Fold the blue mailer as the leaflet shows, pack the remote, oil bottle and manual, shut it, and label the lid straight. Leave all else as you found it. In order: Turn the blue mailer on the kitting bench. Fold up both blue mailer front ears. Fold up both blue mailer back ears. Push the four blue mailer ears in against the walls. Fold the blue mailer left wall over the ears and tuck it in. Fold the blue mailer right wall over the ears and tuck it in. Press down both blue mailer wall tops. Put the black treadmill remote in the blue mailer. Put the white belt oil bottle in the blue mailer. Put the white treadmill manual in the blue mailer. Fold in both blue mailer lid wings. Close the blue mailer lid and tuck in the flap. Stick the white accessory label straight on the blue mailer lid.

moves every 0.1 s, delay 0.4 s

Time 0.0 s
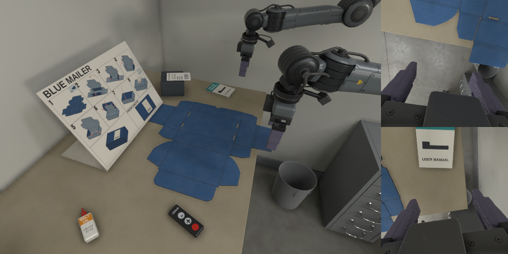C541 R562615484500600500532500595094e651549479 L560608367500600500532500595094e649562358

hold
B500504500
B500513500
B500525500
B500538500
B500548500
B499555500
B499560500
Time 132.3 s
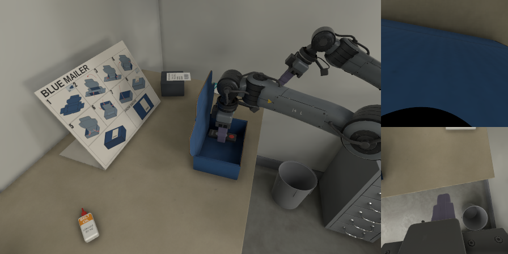C541 R591613450460591514533499595000e689595405 L530640396500600500528500596036e598576339

hold
hold
L500501500500500500518
hold
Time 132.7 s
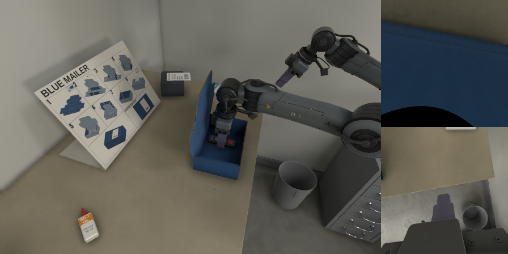C541 R591613450460591514533499595000e689595405 L530644396500600500528500596036e598575339

hold
hold
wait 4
L500490500
L500472500
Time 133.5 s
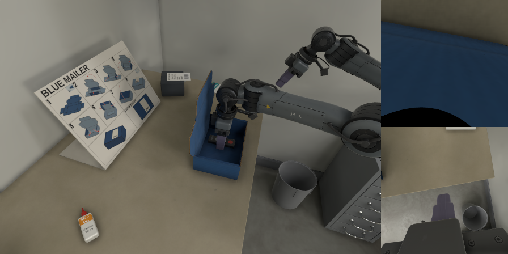C541 R591613450460591514533499595000e688595405 L530644396500600500528500596054e598575339

L500461500
L500458500
L501464490500499501500
L503474474501499503500
L507485459501499505500
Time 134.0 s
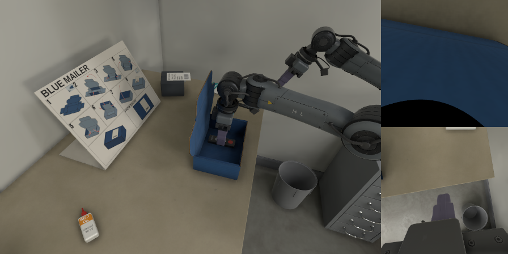C541 R591613450460591514533499595000e688595405 L530631396500600500528500596054e597576337

L509492451501499506500
L509496449501499506500e519524452
L508496448501498507500
L508496448501498507500
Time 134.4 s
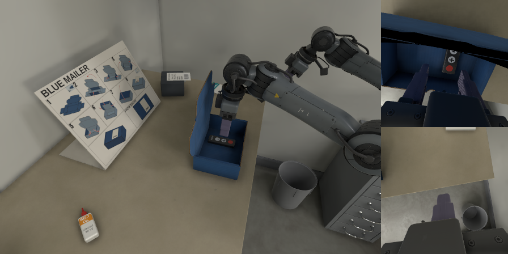C541 R591613450460591514533500595000e688595405 L532621386495600501527500596054e598583326

L507496448502498507500
L507496449502498507500
L508496449501499506500
L508495449501499506500
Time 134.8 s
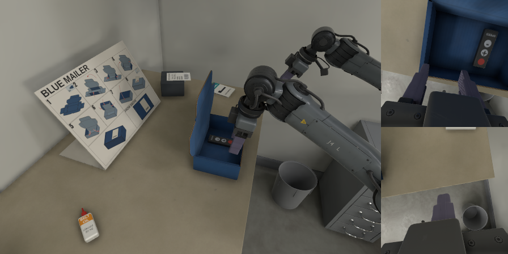C541 R591613450460591514533500595000e688596405 L536619363484599503525501597054e607592304

L508495450501498507500
L508496450501498507500
L508496450501499507500
L508495451502499507500
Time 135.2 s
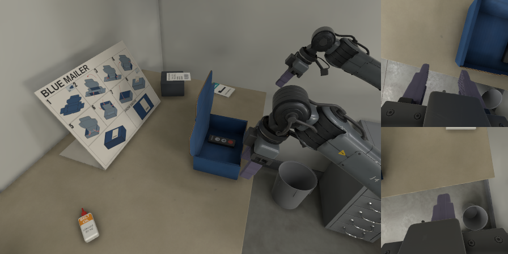C541 R591613450460591514533500595000e688596405 L539617340474596506523500597054e621595288

L507495450502498507500
L506497461500498506500
L503499482
L499500496
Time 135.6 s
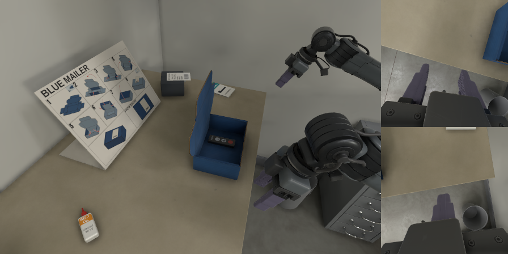C541 R591613450460591514533500595000e688596405 L543614318463593508521500598054e641596285

hold
hold
B499501498
B498505490
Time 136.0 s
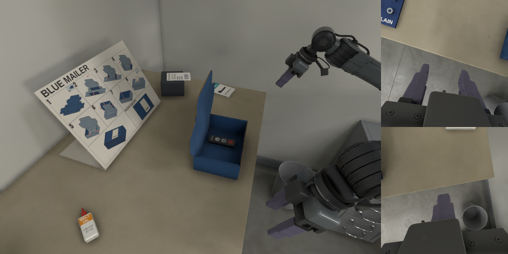C541 R591613450460591514533500595000e688596405 L545613307458590507519501598054e649596291

B496510479
B494515467
B492520457
B491524449
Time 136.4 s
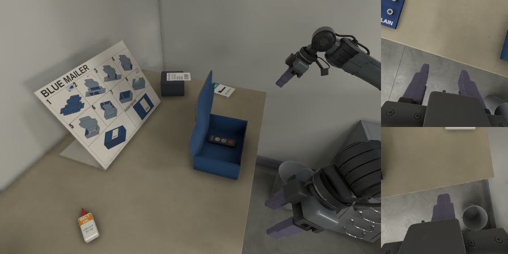C541 R592613450460591515534499594000e689596404 L544613308458591508520501598054e648596290

L500500499 B490528441
B489531434
B488534429
B487535426
